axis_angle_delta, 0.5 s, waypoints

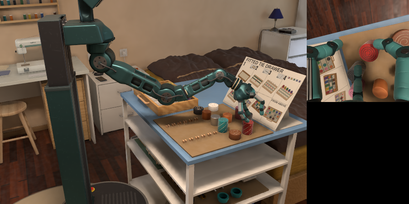R 752 -184 107, 36 -20 -91, -80 44 -42, 67, tips 0 -41 153, 37 21 153, -37 21 153. Base. Camera 134 -1371 724, 12 91 -39, 99 -14 -3

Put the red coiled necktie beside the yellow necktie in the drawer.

position: 0.0 0.1 -3.0; rotation: -0.51 -0.63 0.58 0.9; gripper: 6.8; thumb: 0.0 0.0 0.0; index: 0.1 0.0 0.0; middle: 0.0 0.0 0.0
base: 0.0 0.0 0.0
